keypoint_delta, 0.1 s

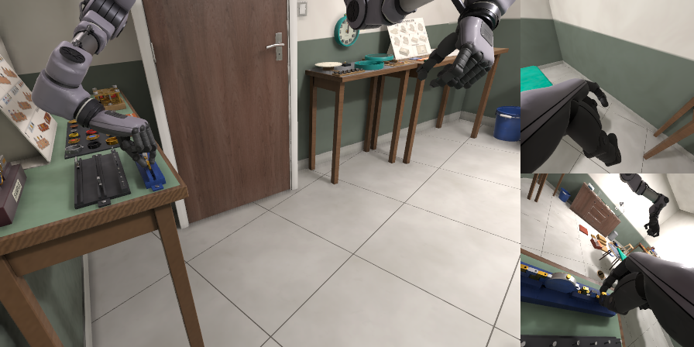R -284 292 646, 22 97 -9, 97 -21 15, 0, tips 15 39 124, 21 56 125, 5 43 72, -11 40 64, -27 37 58. L 303 140 586, -63 77 8, 3 -7 100, 32, tips 15 -14 109, 24 -79 111, 5 -43 74, -11 -40 66, -27 -38 59. Base. Camera 1197, -3 47 88, 100 6 0

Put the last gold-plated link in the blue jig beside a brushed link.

R500500500t501502500i500499500m500500500r500500501l500500501 L500500500500500504500500496t500500500i500500500m500500500r500500500l500500500 B500500500
